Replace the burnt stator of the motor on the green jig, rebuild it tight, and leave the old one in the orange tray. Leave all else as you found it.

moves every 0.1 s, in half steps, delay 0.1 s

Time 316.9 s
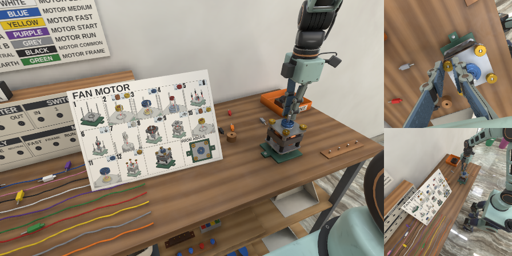C536 R575590389501600500502500400017e557464323

R500498500502620499500e465504505
R500498500503618501500
R500498500503620501500
R501498502500620500500
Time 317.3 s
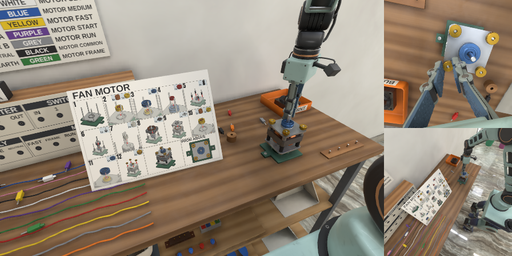C536 R575590388500600501422501437017e550465324

R501498502500618500500e460512508
R501498502500620500500
R501498502502618499500
R501498502502616499500
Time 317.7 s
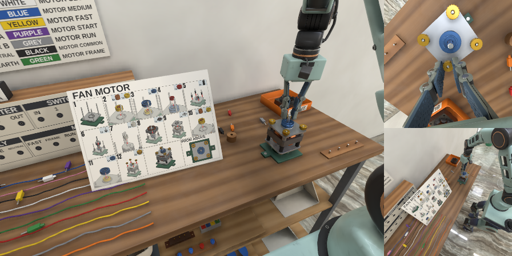C536 R575590388500600500402500520017e542467326

R501498502502604499500
R501498502500566500500
hold
hold
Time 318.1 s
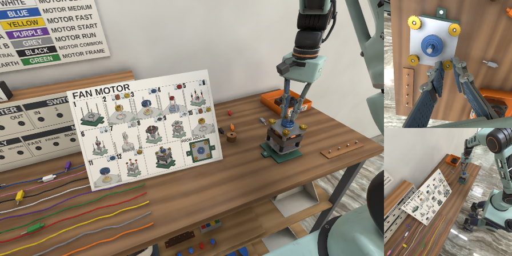C536 R575590389501600500430500572019e536470327

hold
hold
R499498498500502500500
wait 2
R499496498500502500515
R499496498500502500509
hold
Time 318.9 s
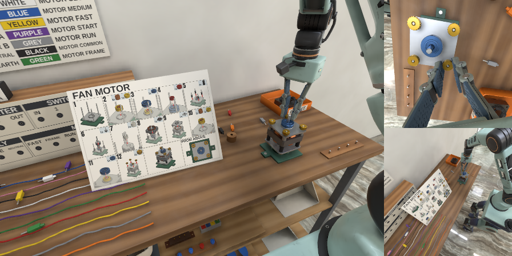C536 R575590389501600500431500572022e536470327

hold
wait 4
R501502502
hold
hold
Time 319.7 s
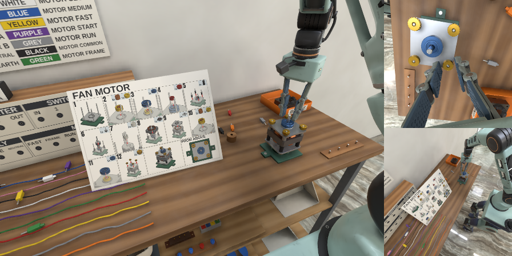C536 R575589389501600500431500573028e536470327

R500500500
hold
R500498500
R500480500
R500462500500498500500e495488482
R499452498500494500500
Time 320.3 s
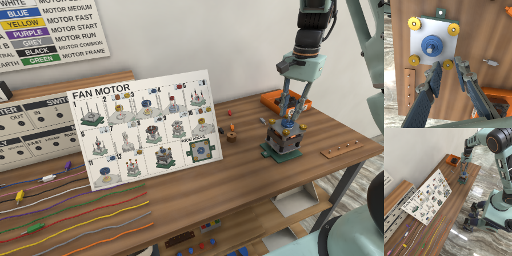C536 R575587389501600500431500572028e536468325

R499448496500486500540
R500448476500462500540
R500448454500440500540
R498452436500430500540
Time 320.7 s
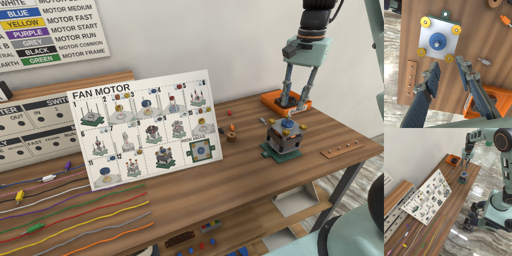C536 R575577387501600501421500561040e538464318

R498456429497426499537
R498466436497428499500
R499474448497428499500
R499482462497426499500
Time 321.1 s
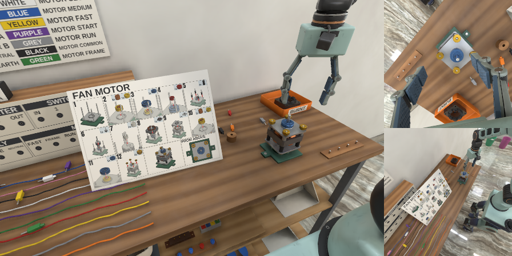C536 R575568373500600501401500512090e547454301

R500490476497432499500
R499496488499458498500
hold
hold
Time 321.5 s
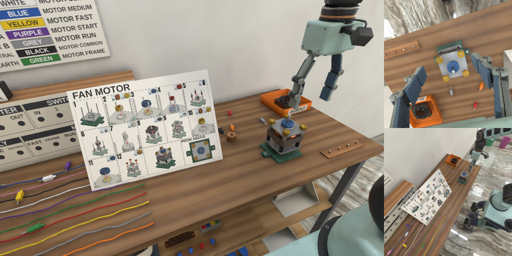C536 R575565367501600501406501466090e552452292

hold
hold
hold
hold
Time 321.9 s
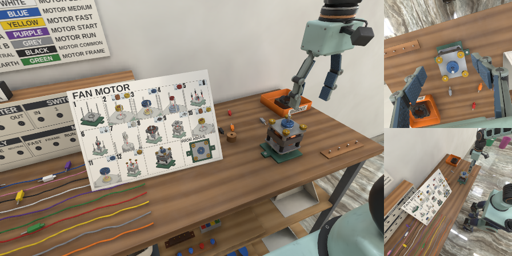C536 R575565367501600501406501466090e552452293

hold
hold
hold
hold
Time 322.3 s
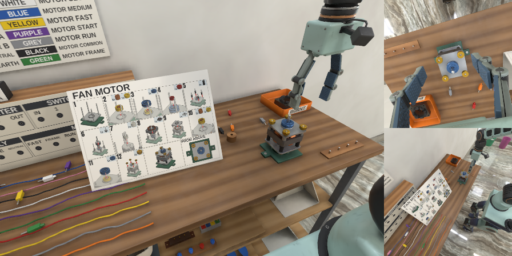C536 R575565367501600501406501466090e552452293

hold
hold
hold
hold
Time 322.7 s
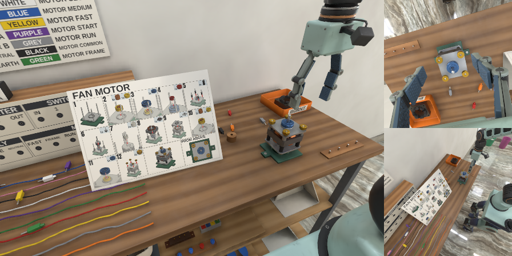C536 R575565367501600501406501466090e552452293

done
